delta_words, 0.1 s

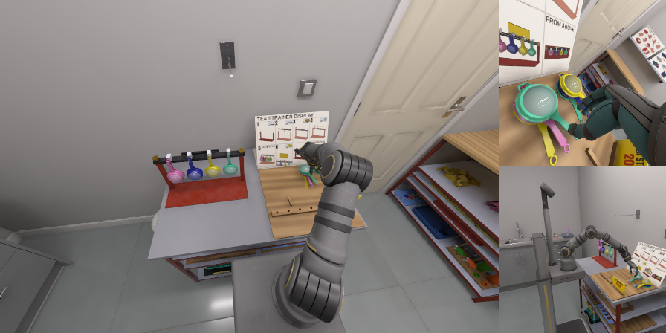R 338 651 569, 0 100 0, 93 0 37, 27, tips 13 19 104, 18 60 105, 3 59 105. Base. Head -8 47. Camera 1554, 0 73 68, 100 0 0

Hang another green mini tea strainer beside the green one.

R down 4 close 1t500500500i500498500m500499500 B500500500
